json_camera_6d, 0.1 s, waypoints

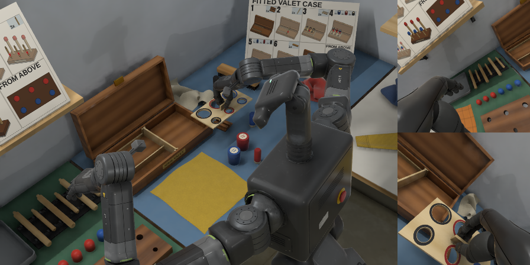R 90 -100 2089, 6 69 72, -75 -44 49, 0, tips 16 39 125, 24 54 125, 8 53 126, -10 43 56, -22 42 51. L -250 170 1487, 5 72 69, 81 37 -45, 96, tips 15 12 123, 21 -106 124, 4 -106 125, -13 -107 122, -28 -104 102. Base. Camera 1496, -5 -72 -69
{"right": {"position": [0.090, -0.100, 2.089], "rotation": [-0.656, 0.569, -0.495, -0.752, -0.443, 0.488], "gripper": 0.000, "thumb": [0.016, 0.039, 0.125], "index": [0.024, 0.054, 0.125], "middle": [0.008, 0.053, 0.126], "ring": [-0.010, 0.043, 0.056], "little": [-0.022, 0.042, 0.051]}, "left": {"position": [-0.250, 0.170, 1.487], "rotation": [0.582, -0.583, 0.567, 0.812, 0.374, -0.448], "gripper": 0.096, "thumb": [0.015, 0.012, 0.123], "index": [0.021, -0.106, 0.124], "middle": [0.004, -0.106, 0.125], "ring": [-0.013, -0.107, 0.122], "little": [-0.028, -0.104, 0.102]}, "base": [0.000, 0.000, 0.000]}

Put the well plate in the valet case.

{"right": {"position": [0.020, -0.074, 2.066], "rotation": [-0.633, 0.557, -0.538, -0.773, -0.413, 0.482], "gripper": 0.000, "thumb": [0.016, 0.065, 0.113], "index": [0.021, 0.043, 0.120], "middle": [0.005, 0.040, 0.119], "ring": [-0.010, 0.042, 0.056], "little": [-0.021, 0.041, 0.051]}, "left": {"position": [-0.250, 0.170, 1.487], "rotation": [0.582, -0.583, 0.567, 0.812, 0.374, -0.448], "gripper": 0.096, "thumb": [0.015, 0.012, 0.123], "index": [0.021, -0.106, 0.124], "middle": [0.004, -0.106, 0.125], "ring": [-0.013, -0.107, 0.122], "little": [-0.028, -0.104, 0.102]}, "base": [0.000, 0.000, 0.002]}
